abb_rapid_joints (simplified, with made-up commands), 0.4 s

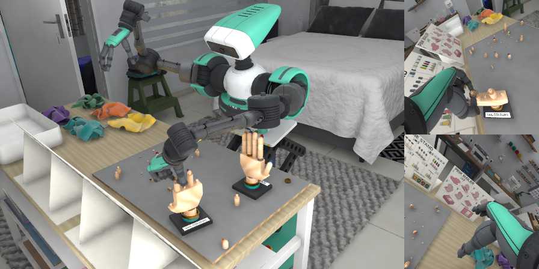R joints 118 63 -49 104 -96 112 -144, 461 -302 1193, 0 -1 -100, 100 0 0, 96, tips 15 -12 123, 21 106 124, 4 106 125, -13 107 122, -28 104 102. L joints 113 22 -100 25 138 -98 -72, 640 205 969, -20 -2 -98, -11 99 0, 12, tips 16 -23 107, 19 -55 109, 6 -45 63, -10 -43 56, -22 -42 51. Torso joints 161. Base. Camera 1127 875 1512, -60 -67 -44, -72 69 -6
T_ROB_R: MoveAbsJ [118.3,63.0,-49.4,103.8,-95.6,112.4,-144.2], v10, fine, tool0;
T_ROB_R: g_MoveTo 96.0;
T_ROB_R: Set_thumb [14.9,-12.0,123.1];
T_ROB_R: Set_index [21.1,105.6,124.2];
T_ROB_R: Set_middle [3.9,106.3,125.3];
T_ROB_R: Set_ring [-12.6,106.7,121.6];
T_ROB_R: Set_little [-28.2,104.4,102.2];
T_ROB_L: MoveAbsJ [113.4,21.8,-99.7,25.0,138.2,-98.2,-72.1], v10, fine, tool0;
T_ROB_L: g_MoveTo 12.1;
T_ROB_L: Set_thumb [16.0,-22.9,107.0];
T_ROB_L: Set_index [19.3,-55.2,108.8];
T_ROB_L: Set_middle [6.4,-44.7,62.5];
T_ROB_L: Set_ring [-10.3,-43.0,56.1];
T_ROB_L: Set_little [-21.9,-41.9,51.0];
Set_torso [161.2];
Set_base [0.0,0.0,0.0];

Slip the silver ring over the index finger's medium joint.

T_ROB_R: MoveAbsJ [118.4,62.9,-49.3,103.7,-95.6,112.5,-144.2], v10, fine, tool0;
T_ROB_L: MoveAbsJ [109.9,14.2,-86.3,10.5,125.1,-105.0,-75.1], v150, fine, tool0;
T_ROB_L: g_MoveTo 0.0;
T_ROB_L: Set_thumb [16.9,-24.9,105.0];
T_ROB_L: Set_index [20.2,-48.7,105.2];
T_ROB_L: Set_middle [6.4,-44.8,62.5];
T_ROB_L: Set_ring [-10.7,-42.6,55.6];
T_ROB_L: Set_little [-21.3,-41.2,51.1];
